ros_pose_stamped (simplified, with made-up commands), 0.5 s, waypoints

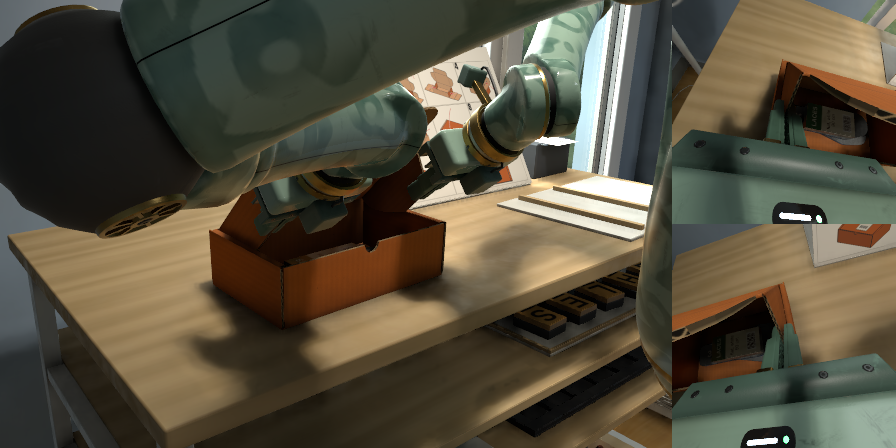R 469 -32 112, 78 -5 -62, -8 -100 -3, 3. L 485 197 112, 79 -6 -62, -6 -100 3, 3. Base. Camera -51 585 322, 71 -64 -31, -67 -74 0
right_pose: {position: {x: 0.4686, y: -0.0325, z: 0.1118}, orientation: {x: 0.898, y: -0.044, z: 0.437, w: 0.006}}
right_gripper: {position: 0.0028}
left_pose: {position: {x: 0.4846, y: 0.1971, z: 0.1123}, orientation: {x: 0.899, y: -0.020, z: 0.437, w: 0.025}}
left_gripper: {position: 0.0027}
base: {forward: 0.0000, left: 0.0000, turn_left: 0.000}

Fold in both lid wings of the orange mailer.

right_pose: {position: {x: 0.4699, y: -0.0345, z: 0.1113}, orientation: {x: 0.897, y: -0.049, z: 0.439, w: 0.006}}
right_gripper: {position: 0.0218}
left_pose: {position: {x: 0.4856, y: 0.1993, z: 0.1110}, orientation: {x: 0.900, y: -0.016, z: 0.434, w: 0.028}}
left_gripper: {position: 0.0001}
